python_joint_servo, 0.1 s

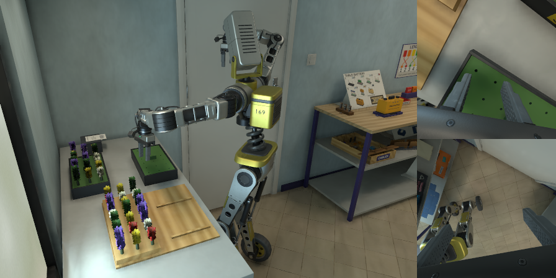R joints 10 128 18 104 -45 104 -157, 297 -358 475, 0 0 -100, 0 -100 0, 110. L joints 91 66 -105 106 81 -80 111, 418 346 135, 2 11 -99, 94 -34 -2, 48. Torso joints 458. Base. Camera -467 1410 839, 41 -81 -41, -89 -45 0
right.servo_j([0.170, 2.238, 0.312, 1.817, -0.783, 1.811, -2.745])
right.gripper.move(0.110)
left.servo_j([1.593, 1.161, -1.830, 1.854, 1.409, -1.395, 1.945])
left.gripper.move(0.048)
torso.move(0.458)
base.move(0.000, 0.000, 0.000)

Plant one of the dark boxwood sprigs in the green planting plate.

right.servo_j([0.171, 2.236, 0.311, 1.821, -0.785, 1.809, -2.744])
left.servo_j([1.623, 1.283, -1.847, 1.876, 1.370, -1.435, 1.988])
torso.move(0.459)
